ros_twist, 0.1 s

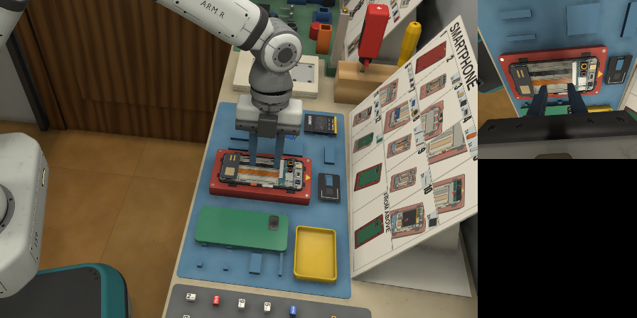R 606 -17 64, -5 -16 -99, 95 -32 0, 33. Base. Camera 428 -581 681, 15 67 -72, 98 -20 2

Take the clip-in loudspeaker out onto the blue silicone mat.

twist: {linear: {x: -0.165, y: 0.065, z: -0.022}, angular: {x: -0.34, y: 0.08, z: 0.00}}
gripper: {position: 0.033}
cmd_vel: {linear: {x: 0.000, y: 0.000}, angular: {z: 0.00}}
